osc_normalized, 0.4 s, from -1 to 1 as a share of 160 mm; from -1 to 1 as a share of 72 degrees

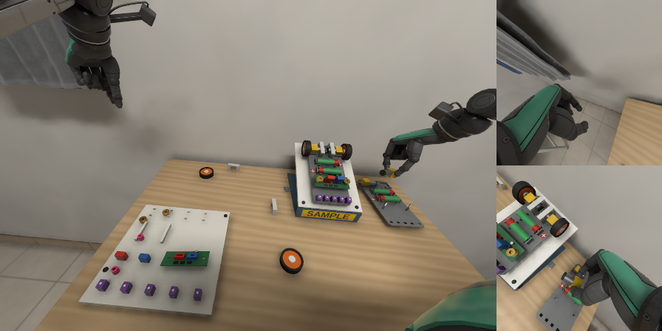R 402 -586 984, -15 15 -98, 97 -15 -17, 9, tips 15 29 124, 15 61 125, 7 45 63, -10 42 56, -22 42 51. L 699 114 1123, 0 0 -100, -88 -47 0, 12, tips 15 -28 124, 15 -66 125, 6 -44 74, -10 -40 66, -21 -39 59. Base. Head -20 26. Camera 165 -32 1265, 75 -31 -58, -34 -94 6

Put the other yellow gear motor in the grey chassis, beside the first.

[0.173, -0.486, -0.258, 0.010, 0.016, -0.122, 1.00, 0.000, 0.000, 0.000, 0.000, 0.000, 0.000, 0.000, 0.000, 0.000, 0.000, 0.000, 0.000, 0.000, 0.000, 0.000, 0.000, 0.000, 0.000, 0.000, 0.000, 0.000, 0.74, 0.000, 0.000, 0.000, 0.000, 0.000, 0.000, 0.000, 0.000, 0.000, 0.000, 0.000, 0.000, 0.000, 0.000, 0.000, 0.000, 0.000, 0.000, 0.000, 0.000]
